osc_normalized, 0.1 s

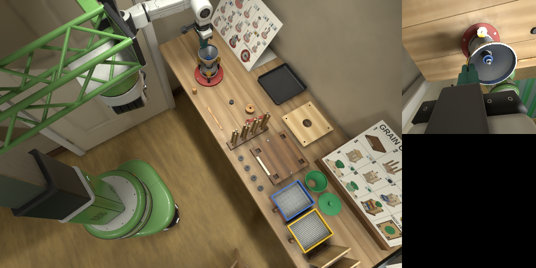R 792 221 192, 0 1 -100, -14 -99 -1, 4. Base. Camera 295 -491 1203, 19 32 -93, 80 -60 -4

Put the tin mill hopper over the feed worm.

[-0.001, 0.000, -0.058, 0.000, 0.000, 0.000, 0.99, 0.000, 0.000, 0.000]
